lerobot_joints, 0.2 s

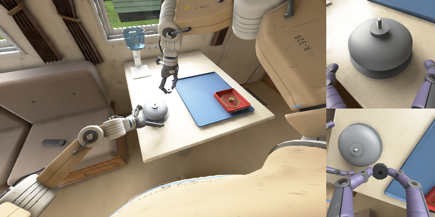R joints 118 11 -128 71 -67 34 -142, 492 -219 893, 0 0 -100, 35 -94 0, 24, tips 0 -22 145, 0 19 146. L joints 41 7 -58 86 -32 -40 138, 457 -88 765, 45 -64 -63, -82 -58 0, 126, tips 0 92 134, 0 -92 135. Torso joints 417. Base. Head -22 51. Camera 101 -29 1280, 58 -23 -78, -37 -93 0
{"right_j1.pos": 118.0, "right_j2.pos": 11.3, "right_j3.pos": -128.3, "right_j4.pos": 70.6, "right_j5.pos": -66.6, "right_j6.pos": 33.6, "right_j7.pos": -142.4, "right_grip.pos": 19, "right_thumb_x.pos": 0.0, "right_thumb_y.pos": -21.5, "right_thumb_z.pos": 144.9, "right_index_x.pos": 0.0, "right_index_y.pos": 18.9, "right_index_z.pos": 145.9, "left_j1.pos": 40.7, "left_j2.pos": 6.8, "left_j3.pos": -58.0, "left_j4.pos": 86.1, "left_j5.pos": -32.5, "left_j6.pos": -40.3, "left_j7.pos": 138.4, "left_grip.pos": 100, "left_thumb_x.pos": 0.0, "left_thumb_y.pos": 92.4, "left_thumb_z.pos": 134.2, "left_index_x.pos": 0.0, "left_index_y.pos": -91.8, "left_index_z.pos": 134.6, "t1.pos": 417.2, "forward.pos": 0.0, "left.pos": 0.0, "turn_left.pos": 0.0, "pan.pos": -21.9, "tilt.pos": 51.1}

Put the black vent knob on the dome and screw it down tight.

{"right_j1.pos": 119.6, "right_j2.pos": 3.5, "right_j3.pos": -131.1, "right_j4.pos": 68.7, "right_j5.pos": -62.1, "right_j6.pos": 38.4, "right_j7.pos": -158.7, "right_grip.pos": 7, "right_thumb_x.pos": 0.0, "right_thumb_y.pos": 16.4, "right_thumb_z.pos": 122.5, "right_index_x.pos": 0.0, "right_index_y.pos": -34.3, "right_index_z.pos": 104.0, "left_j1.pos": 40.0, "left_j2.pos": 7.8, "left_j3.pos": -58.1, "left_j4.pos": 86.8, "left_j5.pos": -31.5, "left_j6.pos": -39.0, "left_j7.pos": 137.6, "left_grip.pos": 100, "left_thumb_x.pos": 0.0, "left_thumb_y.pos": 92.4, "left_thumb_z.pos": 134.2, "left_index_x.pos": 0.0, "left_index_y.pos": -91.9, "left_index_z.pos": 134.5, "t1.pos": 417.2, "forward.pos": 0.0, "left.pos": 0.0, "turn_left.pos": 0.0, "pan.pos": -21.9, "tilt.pos": 51.1}
